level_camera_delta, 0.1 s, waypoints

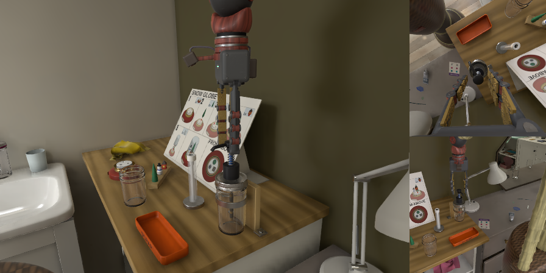R 50 165 534, -1 100 -1, -11 1 99, 54. Camera 382, -1 28 96, 100 3 0

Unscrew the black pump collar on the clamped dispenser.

R501553501500499500493
